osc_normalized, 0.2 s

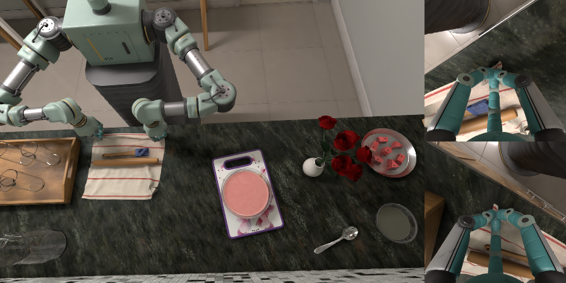R 362 -152 926, 0 0 -100, 3 100 0, 1, tips 0 -6 147, 7 6 147, -8 6 147. L 385 135 926, 0 0 -100, 3 100 0, 0, tips 0 4 147, 6 -4 146, -4 -5 147. Base. Camera 799 378 1899, -36 -2 -93, 6 100 -4

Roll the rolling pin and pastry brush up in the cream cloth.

[0.007, 0.000, 0.020, 0.000, 0.000, 0.000, 0.52, 0.000, 0.000, 0.000, 0.000, 0.000, 0.000, 0.000, 0.000, 0.000, 0.006, -0.003, 0.018, 0.000, 0.000, 0.000, 0.47, 0.000, 0.000, 0.000, 0.000, 0.000, 0.000, 0.000, 0.000, 0.000, 0.000, 0.000, 0.000]
